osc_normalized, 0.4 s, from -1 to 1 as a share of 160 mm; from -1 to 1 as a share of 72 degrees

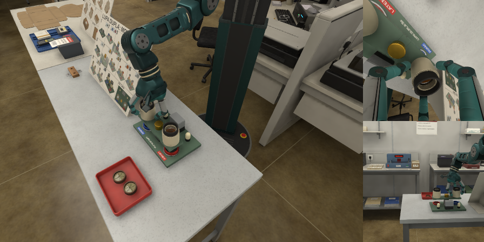R 555 -209 102, -6 -26 -96, -23 -94 26, 63, tips 0 -40 152, 34 20 152, -34 20 152. Base. Camera 998 78 588, -65 -23 -73, -35 94 1

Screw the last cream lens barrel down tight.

[-0.004, -0.002, -0.002, 0.000, 0.000, 0.688, 0.12, 0.000, 0.000, 0.000, 0.000, 0.000, 0.000, 0.000, 0.000, 0.000, 0.000, 0.000, 0.000]
